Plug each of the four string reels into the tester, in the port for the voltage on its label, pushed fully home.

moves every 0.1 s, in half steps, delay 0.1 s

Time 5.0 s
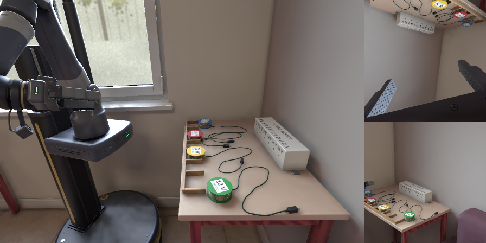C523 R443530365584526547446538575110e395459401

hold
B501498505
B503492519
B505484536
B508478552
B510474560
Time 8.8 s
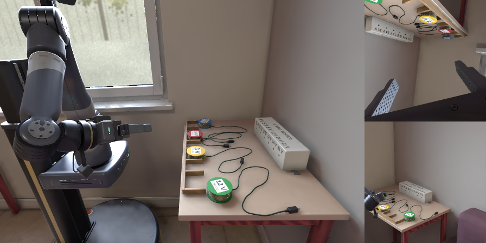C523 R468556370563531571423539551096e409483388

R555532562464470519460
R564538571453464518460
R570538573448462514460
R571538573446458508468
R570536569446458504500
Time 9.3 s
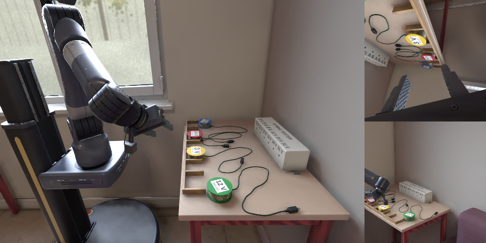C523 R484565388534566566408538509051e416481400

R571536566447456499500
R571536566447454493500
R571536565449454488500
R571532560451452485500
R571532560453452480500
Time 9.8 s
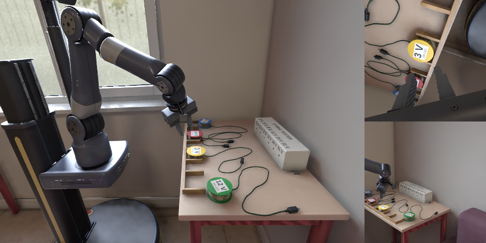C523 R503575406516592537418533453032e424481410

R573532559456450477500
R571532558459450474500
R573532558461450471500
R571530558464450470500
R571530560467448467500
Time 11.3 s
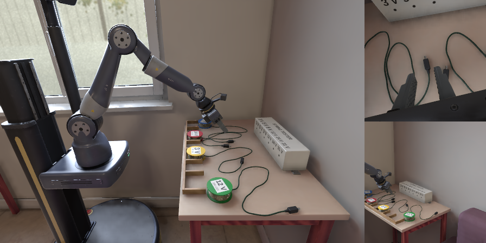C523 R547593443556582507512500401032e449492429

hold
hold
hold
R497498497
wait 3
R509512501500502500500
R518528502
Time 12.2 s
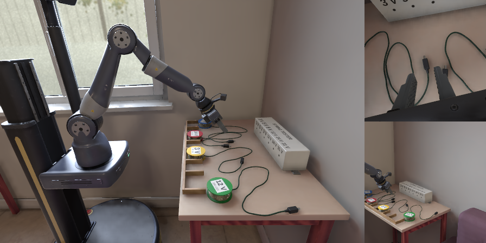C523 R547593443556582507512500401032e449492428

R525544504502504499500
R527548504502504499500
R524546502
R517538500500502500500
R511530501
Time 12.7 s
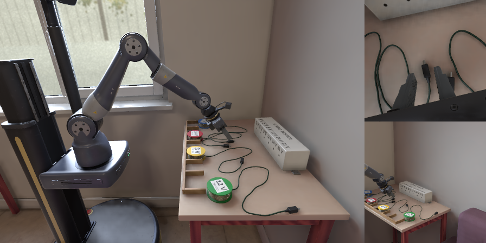C523 R553604444556583506510500400032e458499430

R504520501
hold
R499500498
hold
hold
R498498501500500500468
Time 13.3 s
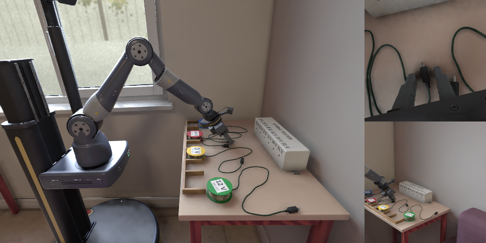C523 R555609444556583505509500400032e462502431

hold
hold
R499498498
hold
hold
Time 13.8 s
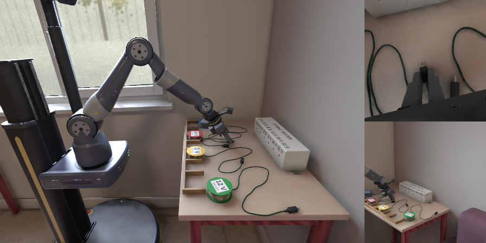C523 R555609444556583505509500400012e462503431

R504490494
R518474490
R538464481500506500500
R561462469500510500500
R578472463499514498500
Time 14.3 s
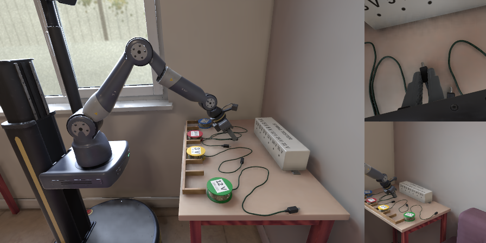C523 R561604441556583504506500400012e462503430

R584486463499514498500
R573494473499512498500
R556496483500508500500
R533496493
R514498497501502497500
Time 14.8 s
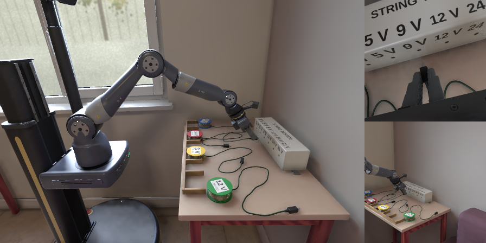C523 R580601434556583498496500400012e472513428

hold
R497498499500500500500
hold
hold
R503496501
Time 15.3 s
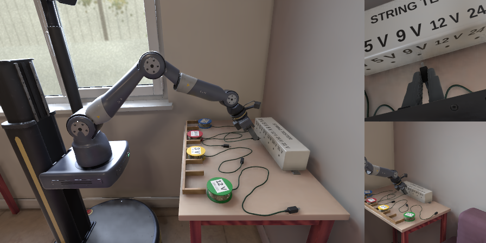C523 R581601434557582498496500400012e473515428

R509492501
R511494501
R510494499
R510496499
R510498499
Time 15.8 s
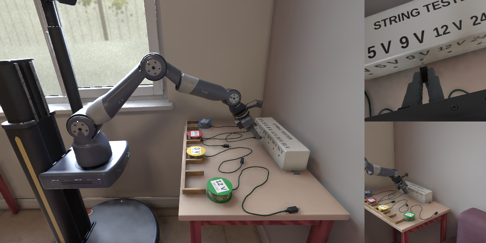C523 R584600434557582498496500400012e474516428

R510500499
R512498498
R514498497
R515498499499500498500
R516498499499500496500
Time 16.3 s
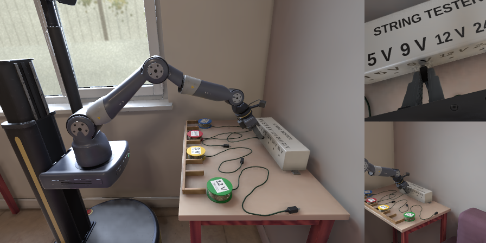C523 R586600434556583498496500400012e476519428

R516498499500500494500
R516498499
hold
hold
R504498499501500496500
R496498499499500498500
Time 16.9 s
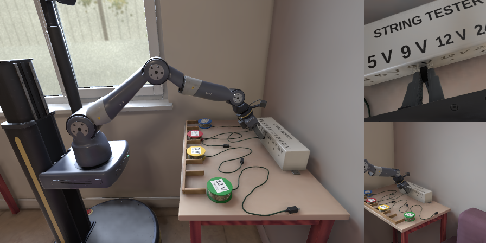C523 R587600434556583497495500400012e476520428

R494498500
hold
hold
R496498499500500500520
hold
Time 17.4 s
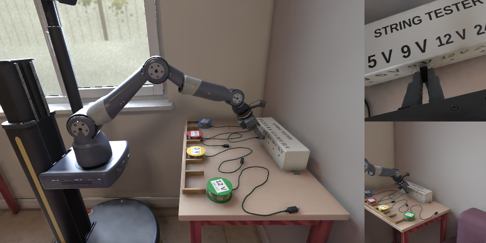C523 R587600434557582497495500400012e476519428

hold
R497498499
hold
hold
R491490499
R478474499
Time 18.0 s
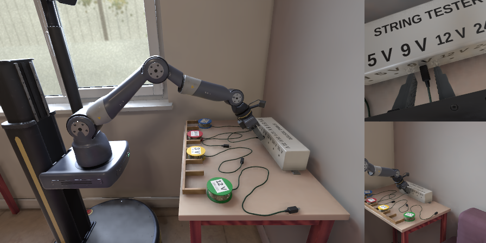C523 R586600434557582497495500400032e476519428

R458460500500502500500
R437456501501506502500
R415464499503508501500
R400476498503510501500
R393490496501510502500
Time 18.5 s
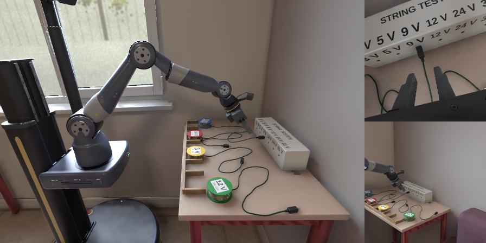C523 R570591434556583495491500400032e465505428

R391502497501512502500
R394508498501512502500
R402506498500510500500
R421506497500508500500
R440504497501506502500
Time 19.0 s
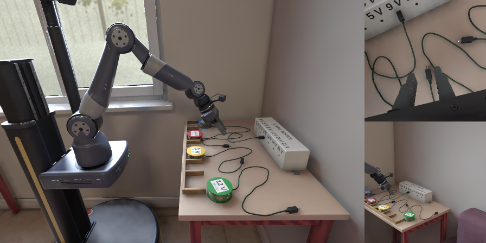C523 R543592433555583490481501402032e447491428

R463504498
hold
hold
hold
hold
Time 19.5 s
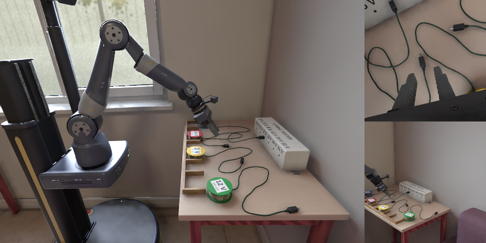C523 R537593433554583489479501402032e443488428

R497498499
R500500500
R511512501500502500500
R523528500
R532542500500504500500
R534546501499506498500
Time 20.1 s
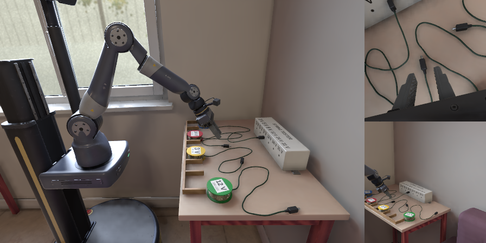C523 R540597433554583488478500402032e446490429

R528546501
R521542499
R512532498500500500500
R506522498
R501510497
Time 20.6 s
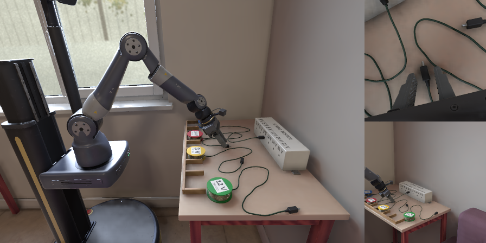C523 R547608434554583486476500403032e457498431

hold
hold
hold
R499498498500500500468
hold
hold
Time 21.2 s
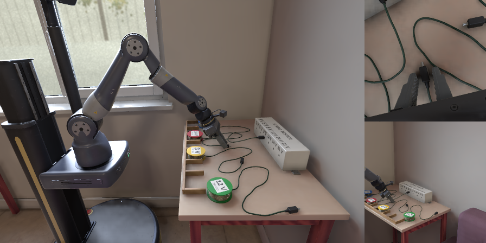C523 R547609433554583486476500403022e458499431

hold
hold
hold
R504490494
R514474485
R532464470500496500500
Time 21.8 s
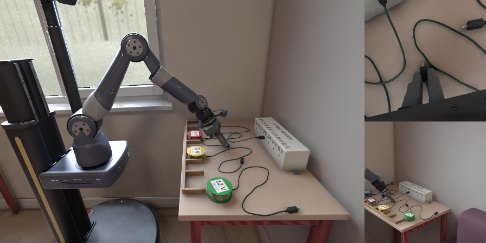C523 R548608433554583486476500403012e458499431

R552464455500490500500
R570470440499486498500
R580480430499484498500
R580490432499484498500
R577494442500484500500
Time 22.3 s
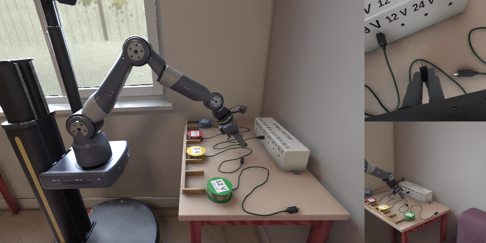C523 R565601419555583492486500401012e462502423

R567496460500486500500
R554498477499492498500
R533498491499496498500
hold
hold
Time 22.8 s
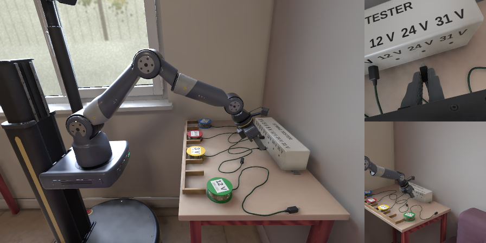C523 R579600411555583497495500400012e471513417

hold
R500498500
hold
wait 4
R498496501
hold
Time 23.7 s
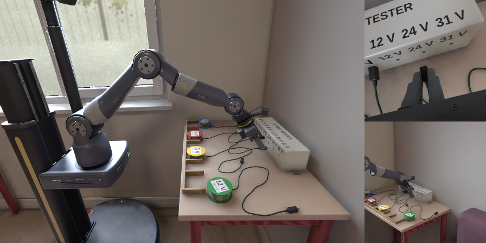C523 R579600411556583497495500400012e471513417

hold
hold
R504500492
R508500487
R511498488498498501500
R510498492
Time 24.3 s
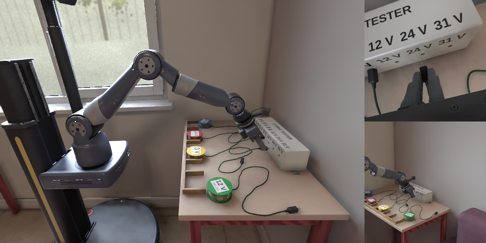C523 R580600410556583497495500400012e472514416

R511498496
R512498498
R513498500
R513500500
R513498500
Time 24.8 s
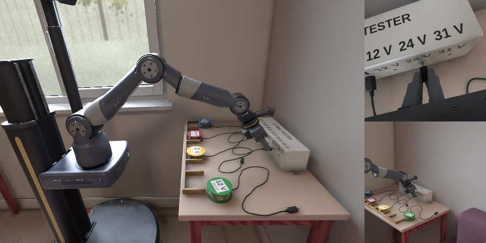C523 R584600409555583497496499400012e474517416

R514498497501500497500
R516500499501500496500
R518500498500500494500
R516498499
hold
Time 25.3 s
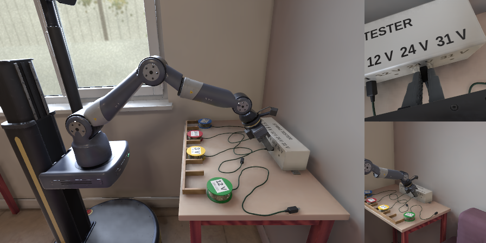C523 R586600409555583497496500400012e476519415

hold
R504500499499500496500
R496500499499500498500
R494500500
hold
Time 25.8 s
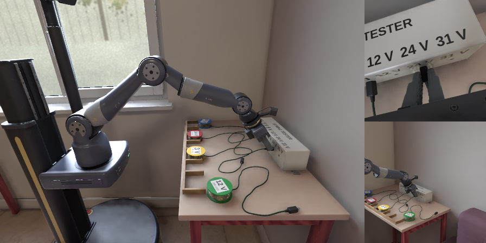C523 R586600409555583497496499400012e475518416

hold
R496500499500500500520
hold
hold
R497496499
